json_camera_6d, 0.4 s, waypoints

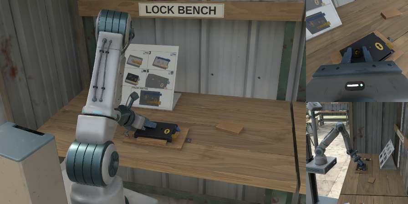R -13 86 1412, 64 22 74, 68 29 -67, 34. Base. Camera 754, -5 -90 -44
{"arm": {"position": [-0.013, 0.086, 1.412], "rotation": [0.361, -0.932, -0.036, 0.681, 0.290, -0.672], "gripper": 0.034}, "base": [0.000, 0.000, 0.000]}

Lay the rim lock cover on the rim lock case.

{"arm": {"position": [-0.013, 0.090, 1.410], "rotation": [0.359, -0.933, -0.029, 0.680, 0.283, -0.677], "gripper": 0.000}, "base": [0.000, 0.000, 0.000]}
